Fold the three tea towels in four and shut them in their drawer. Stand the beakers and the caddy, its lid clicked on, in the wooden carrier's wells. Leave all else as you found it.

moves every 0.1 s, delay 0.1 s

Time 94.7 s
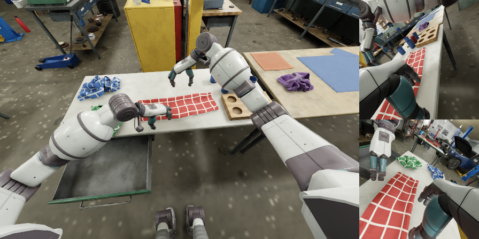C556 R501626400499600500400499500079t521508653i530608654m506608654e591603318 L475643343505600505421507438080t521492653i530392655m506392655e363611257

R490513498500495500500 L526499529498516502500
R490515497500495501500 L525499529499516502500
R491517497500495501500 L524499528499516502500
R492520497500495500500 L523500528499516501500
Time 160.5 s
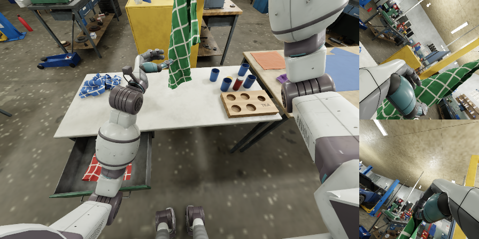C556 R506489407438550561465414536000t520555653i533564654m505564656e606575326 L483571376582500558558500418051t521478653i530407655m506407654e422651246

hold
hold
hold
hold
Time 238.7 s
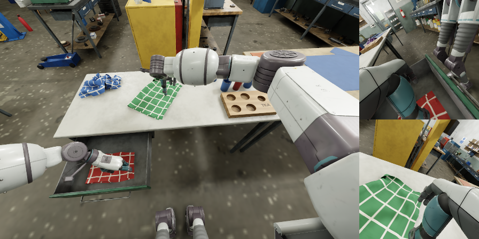C556 R480637403499600500537500593080t521508653i530608655m506608655e579562340 L417677284502600491400501493053t522492653i521391654m509446593e329551231

L502466509503492499500
L503467512503492499500
L503468512504493499500
L503471512504494499500
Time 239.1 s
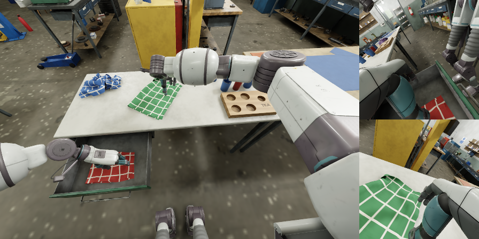C556 R480637403499600500537500593080t521508653i530608655m506608655e579562340 L418663288503600496402503482053t522492653i521391654m509446593e328546221

L502475510503494499500
L502481508502495499500
L502487506501497499500
L501493504
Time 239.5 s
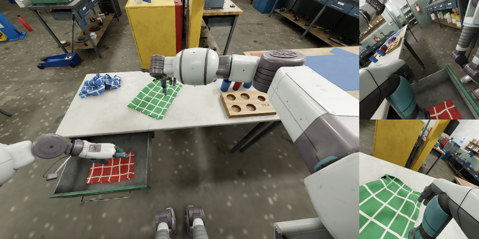C556 R480637403499600500537500593080t521508653i530608655m506608655e579562340 L419652293505600501403505474053t522492653i521391654m509446593e327543215

hold
hold
hold
hold
Lt500502501i501497501m500500505
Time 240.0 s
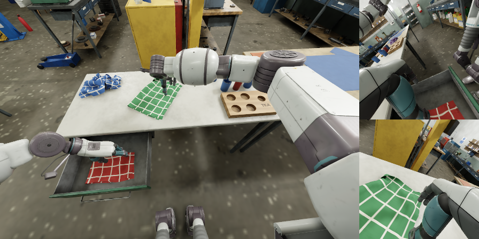C556 R480637403500600500537500593080t521508653i530608655m506608655e579562340 L420650294505600501404505474053t522492653i521391654m509446593e327543214

Lt500509501i503490501m499496524
Lt500516500i506485500m497471550
Lt500516499i507486499m497434554
Lt500513498m498436536
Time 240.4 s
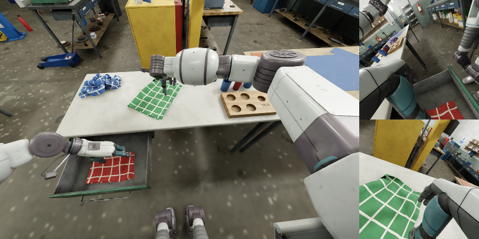C556 R480637403500600500537500593080t521508653i530608655m506608655e579562340 L420650294505600501404505474077t521504654i525379655m506434631e327543214

Li503494499m500456512
Li501496499m501478500
hold
hold
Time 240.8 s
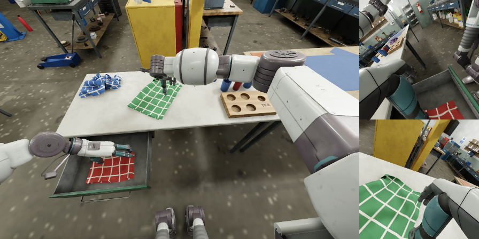C556 R480637403500600500537500593080t521508653i530608655m506608655e579562340 L420650294505600501404505474119t521513652i529371653m506374655e327543215

Lm500498500
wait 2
L501493507500498500500t500494501i500506501m500503500
R500501500 L502485516500495500500t500490501i500510501m500507500
R499502499 L503476527500492500500t500488501i500512501m500510500
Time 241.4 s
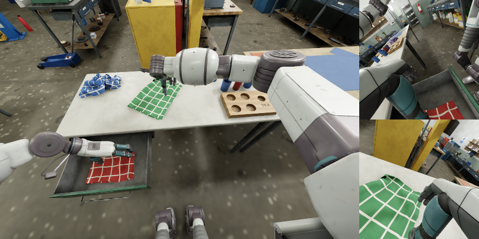C556 R480637403500600500537500593080t521508653i530608655m506608655e579562340 L420650294505600501404505473119t521513652i529372654m506370654e327543215

R499503499500500501500 L503471535501491500500t500488500i500511500m500511500
R499503499501500501500 L504468540501490500500t500489500i500510500m500511500
R499503500501501501500 L504469542500489500500t500494500i500505500m500511500
R499503500 L504473543500488500500t500495500i500505500m500505500e501496525
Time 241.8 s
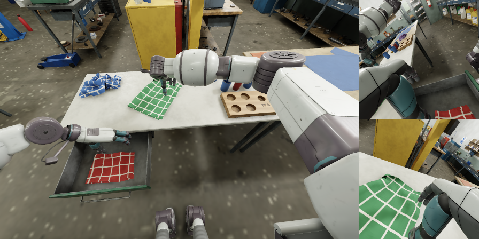C556 R480638403499600500537500593080t521508653i530608655m506608655e579563340 L421639307505600502408505461092t522497653i529387654m506383654e327543219

R499503500500500501500 L505477545501488500500m500505500
R499503499501500502500 L505483548501488500500t500495500m499500500
R499504499 L505491549500489500500t500499500m500501500
R499504499 L506496551500490501500m500502500
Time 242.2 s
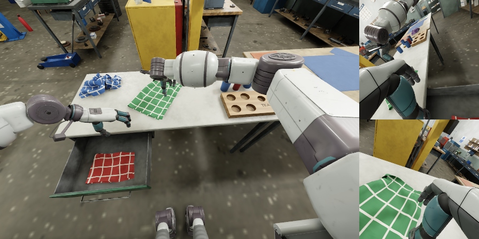C556 R479639403497600501537500593080t521508653i530608655m506608655e579564339 L423629326505600502416505446081t522492653i529391654m506390654e328542230

R499504500500501501500 L506499552500491501500e509499545
R499505499 L505501551500492501500e511498545
R499504499500501502500 L505501551500493501500
R499504499 L505502551500493501500
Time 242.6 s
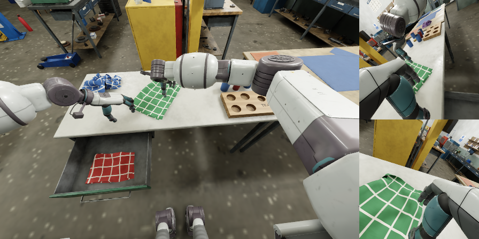C556 R479641402496600502538500592080t521508653i530608655m506608655e579566339 L425628347504600502424504436080t522492653i529392654m506392654e332542248

R499503500501500501500 L505502551500493501500
R499504500501500501500 L505503551500492501500e517501541
R499504499 L506504551500492501500e519500541
R499504499501501501500 L506504551500493502500e520500540
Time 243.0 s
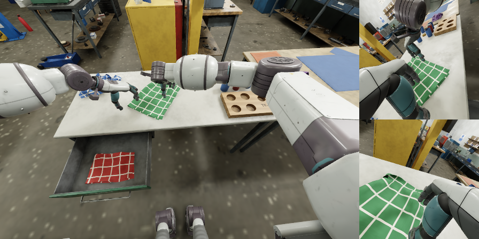C556 R478642402494600502539500592080t521508653i530608655m506608655e580567338 L427628367502600500431502428080t522492653i529392654m506392654e338542265

R499504499501501502500 L506504551501493502500e522502539
R499507498 L506506551500493501500e524504539
R499506500 L507507551500493500500e525505537
R498507499 L507514549499493499500e526510535
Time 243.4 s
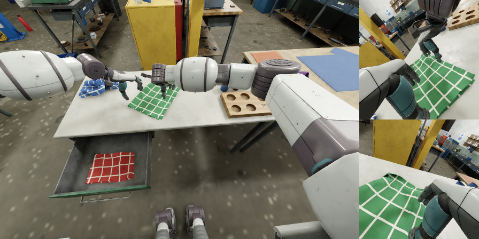C556 R478644402492600503540500592080t521508653i530608655m506608655e580569338 L430630388501600499438500421080t522492653i529392654m506392654e347543282

R498508499 L507522546499494498500e527515533
R498509499 L507529542499495497500e528519531
R499509500 L507532539499495497500
R499508500 L506533534499496498500
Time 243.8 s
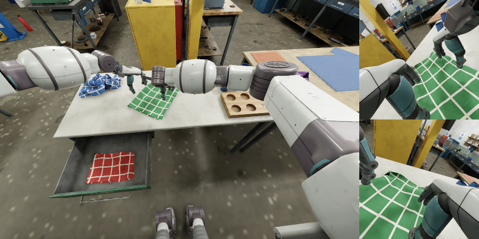C556 R477647401492600503540500592080t521508653i530608655m506608655e579570338 L433637407504600497445500416080t522492653i529392654m506392654e358548296

R499507499 L505530529500496498500
R498505499 L503524521500497499500
R499503499e499499500 L502517514
R499502499e499498501 L501510506501499500500
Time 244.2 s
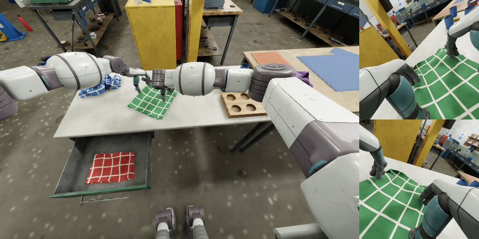C556 R477650401492600503540500592080t521508653i530608655m506608655e578572337 L435648419508600495450500413080t522492653i529392654m506392654e369557304

hold
L499502499
hold
hold
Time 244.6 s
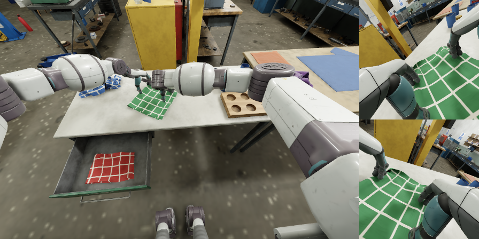C556 R477651401492600503540500592080t521508653i530608655m506608655e578571338 L436650421508600496451500413080t522492653i529392654m506392654e370558306

L500501500
hold
L500501500
hold
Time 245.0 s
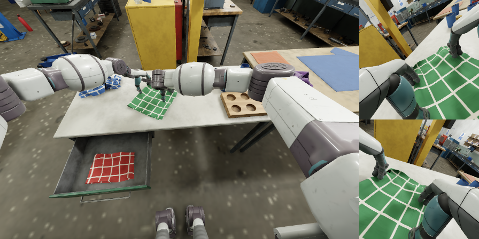C556 R477651401492600503540500592080t521508653i530608655m506608655e578571338 L436650421508600496451500413080t522492653i529392654m506392654e370558306

hold
hold
R500502500 L500502500
R500504500 L500504500
R500507500 L500507500
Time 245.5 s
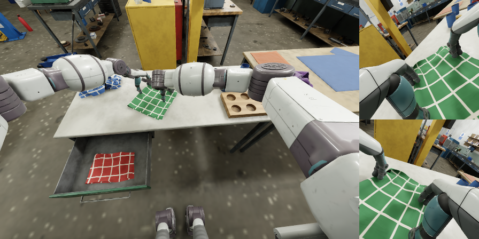C556 R477651401492600503540500592080t521508653i530608655m506608655e578572338 L436651421508600496451500413080t522492653i529392654m506392654e370559306

R500509500 L500509500
R500511500 L500510500e504503502
R500511500 L500510500e504502502
R501507501 L500506501
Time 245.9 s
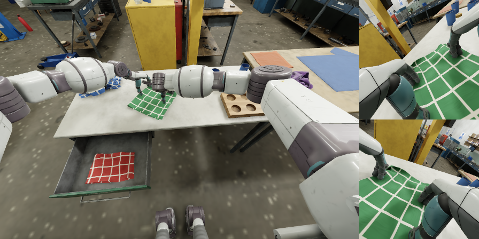C556 R476655401492600503540500592080t521508653i530608655m506608655e577574337 L436655421508600496451500413080t522492653i529392654m506392654e371561306

R501506500 L500506499
hold
hold
hold
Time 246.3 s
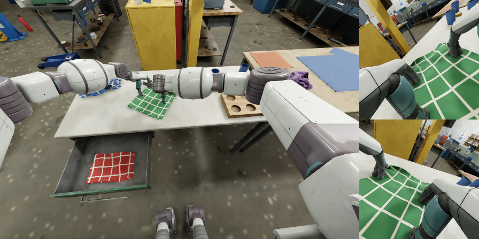C556 R477657402492600504540499592080t521508653i530608655m506608654e577575337 L436656422508600496451501413080t522492653i529392654m506392654e372561307

hold
Rm499501501 Lm500500501
Rt500503500i500499500m499498501 Lt500498500i501503500m500502500
R500503500t500506500i500496500m500495500 L500503501t500495500i501506500m500505500
R500504500m500495500 L500504501
Rt500505500i500496500m500495500 Lt500495500i500506500m500505500
Rt500505500i500496500m500495501 Lt499495500i500505500m500505500
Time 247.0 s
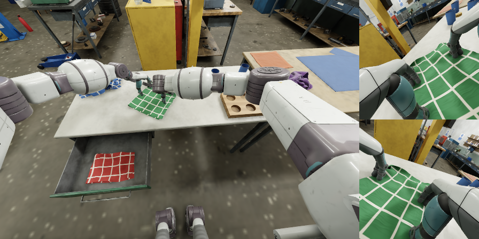C556 R476657402493600504540499592073t522512653i530605655m506605654e576575337 L436657422508600497451501413072t522488653i530397654m506394654e372562307

R500504500i500496500 Li500505500
Rt500504500i500495500m500495501 Lt500496500i500505500m500505501
Rt500504500i500495500m500495500 Lt500496500i500505500m500504501
Rt500504500i500495500 Lt500496500i500505500m500504500
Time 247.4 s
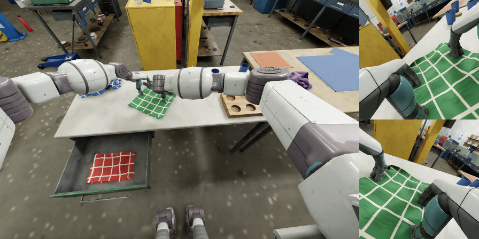C556 R476657402493600504540499592064t522516653i530600655m506601654e576575337 L436656422508600497451501413063t522484653i530403654m506398654e372562307

Rt500504500i500495500m500495500 Lt500496500i500505500m500505500
Rt500504500i500495500 Lt500496500i500505500
Rt500504500i500494500m500496501 Lt500496500i500504500m500504500
Rt500504500i500494500m500496501 Lt500496500i500504500m500504500
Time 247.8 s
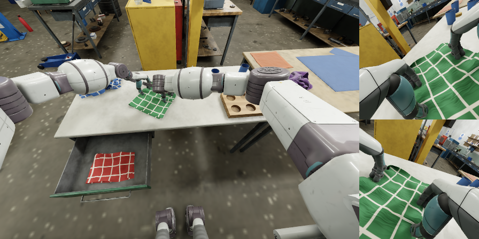C556 R476657402492600504540499592056t522519653i529594655m506597654e576575337 L436656422508600497451501413054t522480653i530409654m506402654e372562307

Rt500504500i500494500m500496501 Lt500496500i500504500m500504500
Rt500504500i500494500m500496501 Lt500496500i500504500m500504500
Rt500504500i500494500m500496501 Lt500496500i500504500m500504501
Rt500504500i500494500m500496501 Lt500496500i500504500m500504501
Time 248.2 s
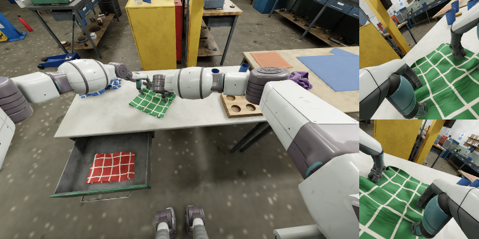C556 R476657402493600504540499592046t522523653i529586655m506593654e576575337 L436656422508600496451501413047t522477653i530414654m506406654e372562307

Rt499504500i500493500m499496500 Lt500495500i500504500m500504501
Rt499505500i500493500m499495500 L500504500t500495500i500504500m500505500
Rt500505500i500493500 Lt499495500i500504500m500505500
Rt500505500i500493500m500496501 Lt499495500i500504500m499505500
